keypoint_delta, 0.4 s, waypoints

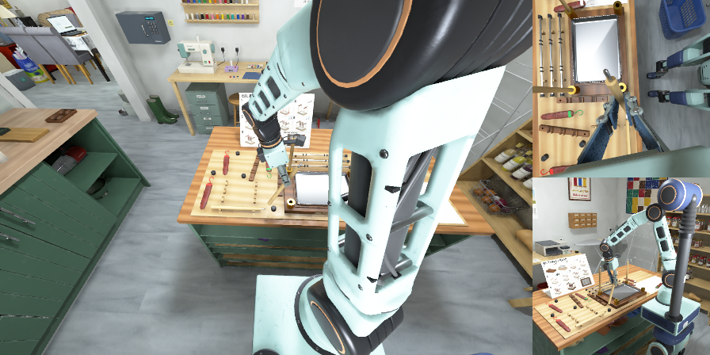R 70 491 408, 31 95 2, 16 -3 -99, 14. Base. Camera 717, 0 76 65, 100 0 0

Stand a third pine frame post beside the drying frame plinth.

R480515486585449514583451542 B500500500
